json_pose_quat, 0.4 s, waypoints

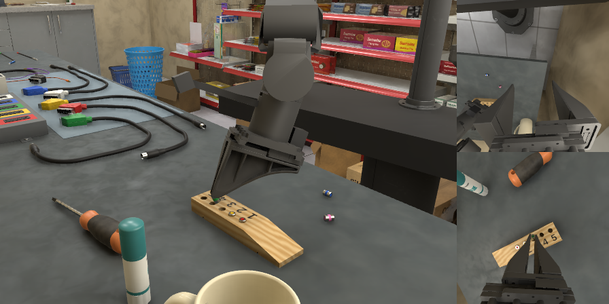R 547 -43 53, 36 -8 -93, -62 -77 -17, 8. L 315 232 172, 7 -4 -100, -5 100 -4, 75. Camera 900 324 317, -66 -65 -38, -70 72 0
{"right": {"position": [0.547, -0.043, 0.053], "rotation": [0.024, -0.922, 0.339, -0.184], "gripper": 0.008}, "left": {"position": [0.315, 0.232, 0.172], "rotation": [0.034, -0.026, 0.999, -0.020], "gripper": 0.075}}

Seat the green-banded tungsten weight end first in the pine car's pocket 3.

{"right": {"position": [0.549, -0.046, 0.052], "rotation": [0.012, -0.925, 0.329, -0.190], "gripper": 0.005}}
